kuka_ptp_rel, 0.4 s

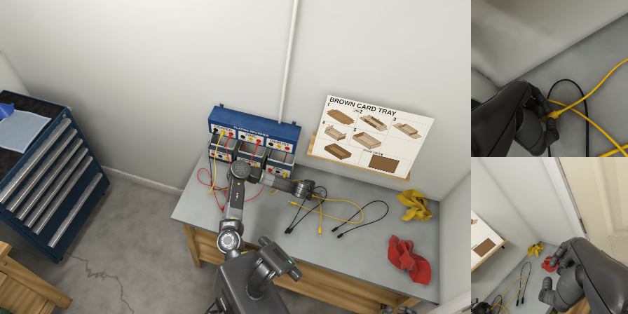R joints 147 89 -97 124 -77 55 -93, 425 -261 371, 31 85 -42, 94 -35 -1, 9, tips 17 29 106, 18 64 108, 6 43 74, -10 40 66, -22 39 59. L joints 113 61 -118 101 -126 62 -79, 580 366 15, 15 -15 -98, -73 -68 -1, 2, tips 18 -34 107, 18 -57 109, 7 -44 63, -10 -41 57, -21 -41 52. Torso joints 197. Base. Camera -163 -286 1602, 25 53 -81, 90 -44 -1

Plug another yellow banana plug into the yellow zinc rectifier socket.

R: PTP_REL {A1 -0.11, A2 0.05, A3 -0.10, A4 0.06, A5 -0.08, A6 -0.12, A7 -0.02}
L: PTP_REL {A1 -3.15, A2 -12.35, A3 1.14, A4 -16.47, A5 5.90, A6 -4.87, A7 -4.15}
L: GRIP(0.4)
L: SET_thumb({thumb_x -0.2, thumb_y -1.9, thumb_z -1.0})
L: SET_index({index_x 1.0, index_y 2.0, index_z -1.9})
L: SET_ring({ring_x -0.5, ring_y -2.4, ring_z -1.2})
L: SET_little({little_x -0.3, little_y -1.1, little_z -1.1})
